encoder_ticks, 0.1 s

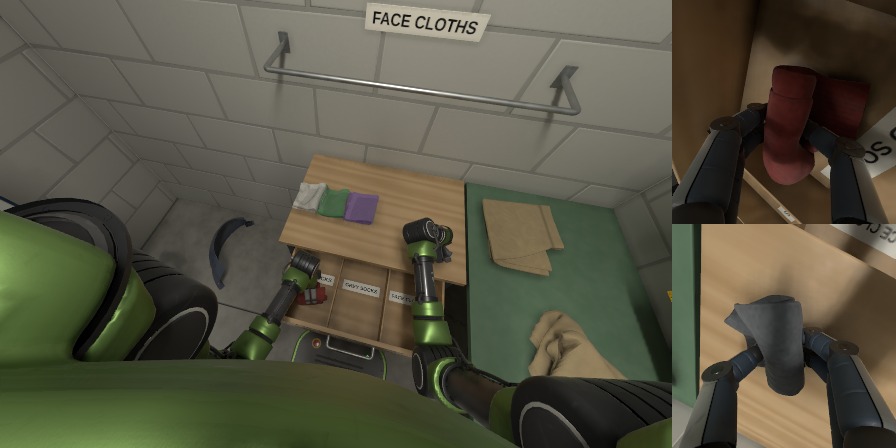R joints -12 2 96 -51 -80 -107, 531 -248 828, 12 -21 -97, -48 84 -24, 14, tips 0 -18 146, 12 12 147, -12 14 147. L joints -11 -18 100 -5 -72 -150, 279 156 704, -48 -15 -87, 83 26 -50, 9, tips 0 15 144, 12 -12 148, -12 -11 148. Torso joints 648. Base. Head 14 60. Camera 97 16 1637, 48 12 -87, 24 -97 0
1917,2073,3139,1464,1135,829,14,0,-18,146,12,12,147,-12,14,147,1919,1840,3181,1990,1223,344,9,0,15,144,12,-12,148,-12,-11,148,648,0,0,2048,2207,2730

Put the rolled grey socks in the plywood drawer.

1917,2073,3142,1465,1134,827,0,0,1,138,12,-3,141,-12,-1,141,1919,1841,3180,1991,1222,343,0,0,-2,138,12,4,141,-12,6,141,648,0,0,2048,2207,2730
